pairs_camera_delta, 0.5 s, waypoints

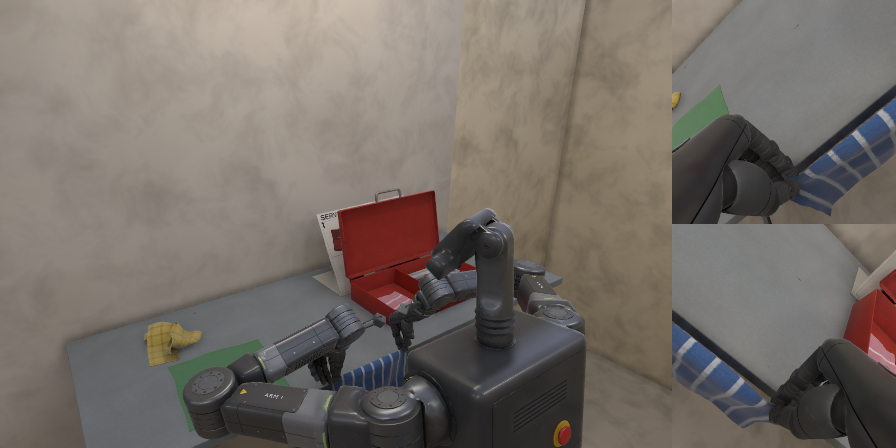R 182 335 1245, 6 96 27, -63 -18 76, 0, tips 14 39 126, 18 52 126, 5 50 126, -13 47 121, -28 49 109. L -6 381 1132, 6 96 27, 46 21 -86, 0, tips 15 -41 125, 21 -54 126, 4 -48 125, -13 -47 121, -28 -49 109. Base. Camera 782, -1 -94 -34

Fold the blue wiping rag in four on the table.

R: position x=-36 y=-8 z=+56 rotation rx=-1.6 ry=+0.3 rz=-1.0 thumb thumb_x=+4 thumb_y=+27 thumb_z=-11 index index_x=+1 index_y=-15 index_z=-6 middle middle_x=+0 middle_y=-7 middle_z=-3 ring ring_x=+0 ring_y=+0 ring_z=+0 little little_x=+0 little_y=+0 little_z=+0 | L: position x=-37 y=-9 z=+55 rotation rx=-1.4 ry=+0.3 rz=-0.8 grip=+1 thumb thumb_x=+2 thumb_y=-24 thumb_z=-10 index index_x=-1 index_y=+16 index_z=-6 middle middle_x=+0 middle_y=+6 middle_z=-3 ring ring_x=+0 ring_y=+0 ring_z=+0 little little_x=+0 little_y=+0 little_z=+0
